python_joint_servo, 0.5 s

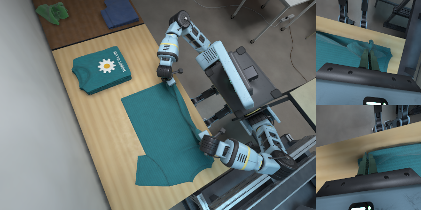R joints -6 136 45 112 138 -89 49, 399 -256 89, -44 2 -90, 4 100 0, 5. L joints 170 30 -120 91 145 -103 49, 449 181 183, -43 2 -90, 3 100 1, 5. Torso joints 246. Base. Camera 824 73 1005, -26 -23 -94, -86 49 12
right.servo_j([-0.099, 2.372, 0.785, 1.950, 2.414, -1.557, 0.850])
right.gripper.move(0.005)
left.servo_j([2.960, 0.527, -2.090, 1.592, 2.531, -1.796, 0.864])
left.gripper.move(0.005)
torso.move(0.246)
base.move(0.000, 0.000, 0.000)

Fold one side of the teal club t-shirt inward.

right.servo_j([-0.069, 2.372, 0.802, 2.058, 2.441, -1.514, 0.915])
right.gripper.move(0.007)
left.servo_j([2.963, 0.656, -2.011, 1.755, 2.512, -1.806, 0.981])
left.gripper.move(0.006)
base.move(0.033, -0.010, -0.018)
